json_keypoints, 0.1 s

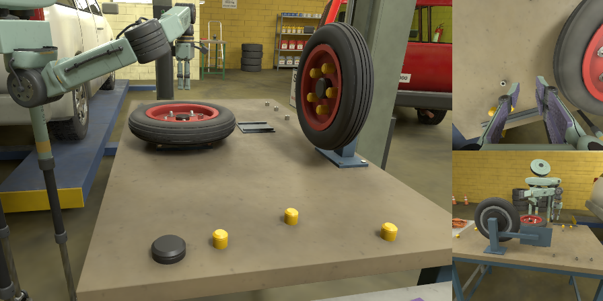R 570 350 144, -1 -1 -100, 0 -100 1, 30. Base. Camera 885 -872 357, -12 93 -35, 99 14 3
{"arm": {"points": [570.7, 351.1, 263.7, 569.9, 375.3, 143.5, 570.1, 324.8, 143.9]}, "base": [0.0, 0.0, 0.000]}

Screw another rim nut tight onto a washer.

{"arm": {"points": [549.4, 395.4, 260.7, 543.4, 419.9, 140.7, 554.5, 370.7, 140.7]}, "base": [0.0, -0.2, 0.000]}
